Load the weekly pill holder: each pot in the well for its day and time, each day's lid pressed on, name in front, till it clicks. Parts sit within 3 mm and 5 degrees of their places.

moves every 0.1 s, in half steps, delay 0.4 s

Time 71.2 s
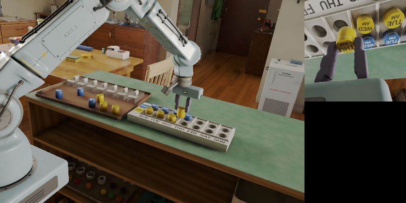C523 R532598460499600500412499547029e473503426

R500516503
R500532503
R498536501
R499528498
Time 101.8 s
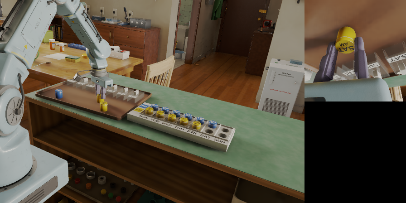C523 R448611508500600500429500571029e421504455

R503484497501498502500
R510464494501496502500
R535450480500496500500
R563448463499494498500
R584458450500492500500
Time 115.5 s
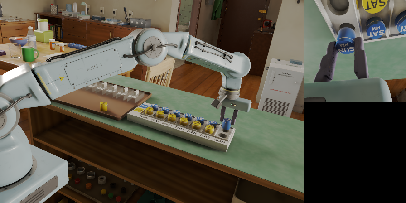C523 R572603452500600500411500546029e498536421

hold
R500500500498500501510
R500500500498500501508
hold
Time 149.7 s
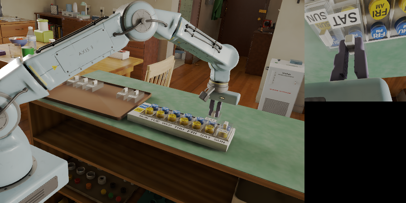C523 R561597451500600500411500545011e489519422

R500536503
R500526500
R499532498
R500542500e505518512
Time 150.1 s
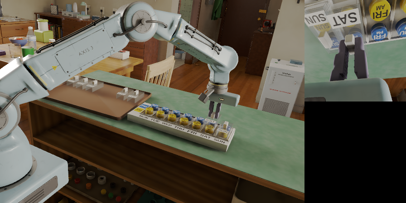C523 R561599451500600500411500546011e490520422

R500542500
hold
hold
R500520500
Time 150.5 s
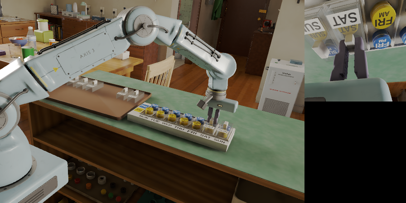C523 R561604451501600500411500546011e491523423

R500500500
R500496500
hold
hold
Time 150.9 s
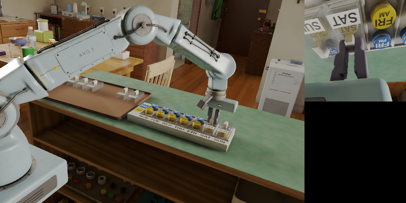C523 R561604451501600500411501546011e490523424

R500496500500500500510
R500496500500500500509
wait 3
R500496500
hold
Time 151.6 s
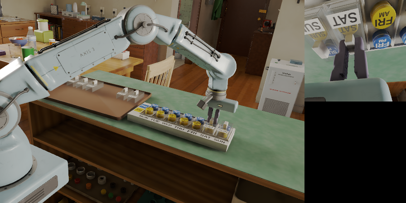C523 R561604451500600500411500546011e490522424

hold
hold
hold
R500484500
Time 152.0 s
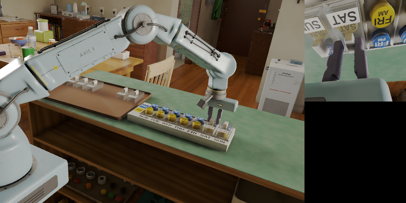C523 R561603451500600500411500546020e490522424

R494468505
R471460525
R446466547
R430478566498498501500
R424492572
R423500573500498500500
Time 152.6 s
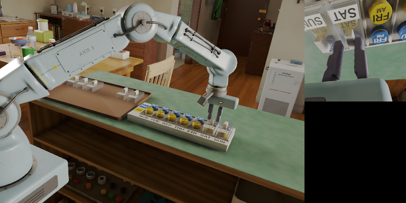C523 R560600452500600500411500546020e489520423

R420500573
R420500573500498500500
R423500570
R422500571500498500500
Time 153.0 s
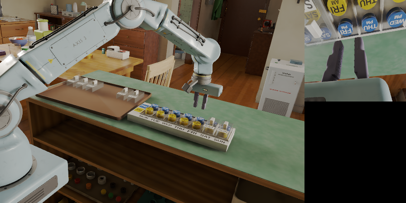C523 R546595464500600500411500546020e479513430

R423500573
R423500573501498502500
R420500573501496502500
R422500571
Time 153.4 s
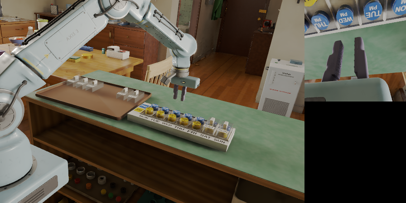C523 R528595480500600500411500545020e468508437

R422500571
R422502571498498501500
R424504572
R423508573500498500500
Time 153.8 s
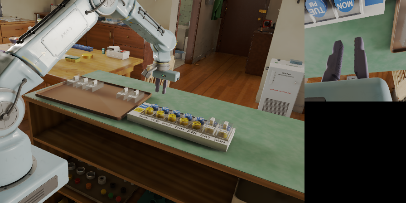C523 R511595496500600500410500543020e458508444

R420512573e452528539
R425522569500498500500e456534541
R434534561
R458538540
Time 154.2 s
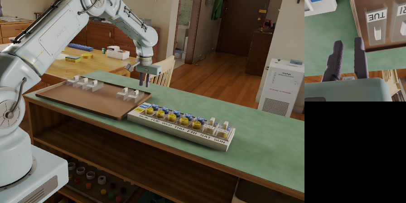C523 R493595511500600500409500542020e449510452

R479534518
R494520508
hold
hold
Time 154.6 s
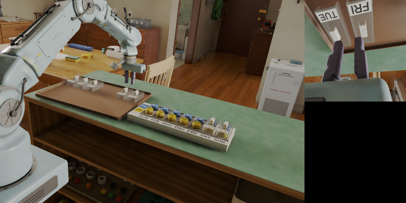C523 R478599524500600500409500540020e440517461

hold
hold
R499510498
R499520498
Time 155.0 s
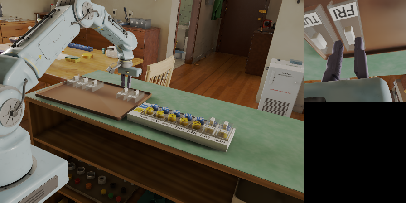C523 R474605528500600500409500540020e439521463

R502526499
R504526499500498500488
R504518499
hold
R502502499
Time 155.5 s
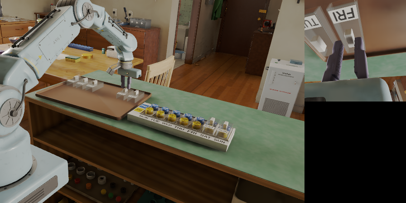C523 R474607528500600500409500540020e439521463

hold
R502502499502500499495
hold
R500502500500500500500
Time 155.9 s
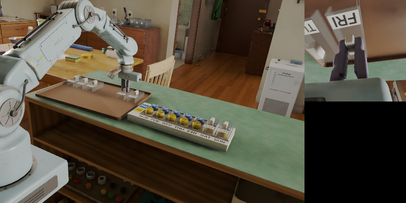C523 R474610528500600500408500540011e440523464

hold
hold
R502484499
R505466496
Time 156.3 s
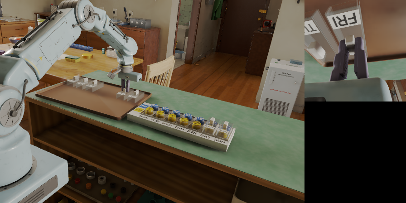C523 R474610528500600500408500540011e440523464

R518440484500502500500
R535428467
R555440447500502500500
R567464434500502500500
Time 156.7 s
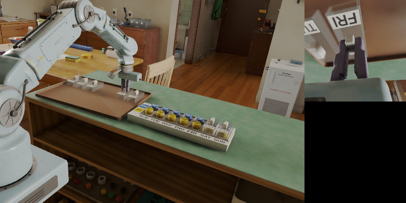C523 R474610528500600500408500540011e440522463

R573484428500502500500
R576496426
R576502426500502500500
R576504426
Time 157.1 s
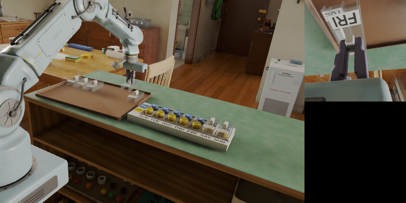C523 R482596521500600500409500541011e442513457

R577502424
R576504426499502498500
R576504426
R574502424500502500500
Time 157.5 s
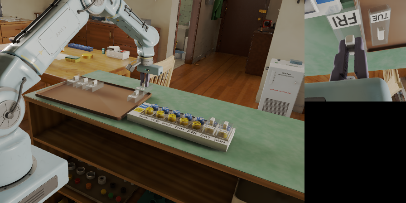C523 R498594505500600500409500542011e451508449

R576502423e542506469
R576504426500502500500
R576504428
R577504424500502500500
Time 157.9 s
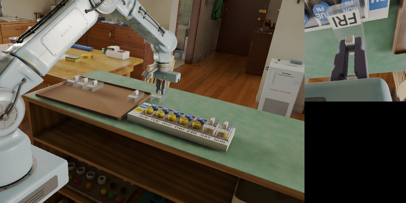C523 R515595489500600500410500543011e461506441

R573504428500502500500
R568502432500502500500
R553502445
R535502467
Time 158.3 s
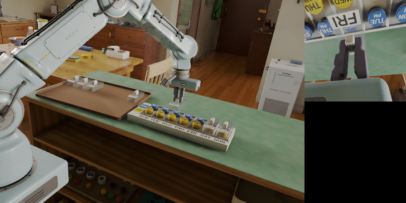C523 R533596473500600500410500544011e471508434

R517500486
hold
hold
hold
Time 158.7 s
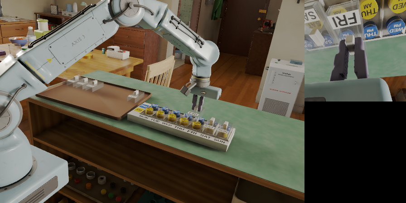C523 R547596458499600500411499546011e481512427

R500520500500502500500
R499538498
R500538500
R500524500
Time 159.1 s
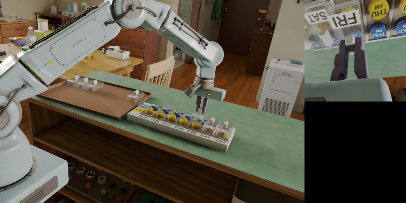C523 R550596457500600500411500546011e482512426

R500530500
R500540500
R500542500
hold
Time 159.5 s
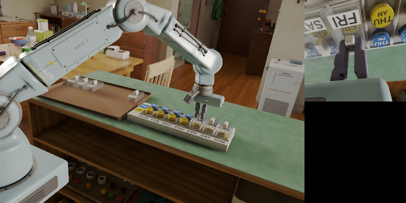C523 R550603456500600500411500546011e483515427

R500542500
hold
R499538498
R500520500
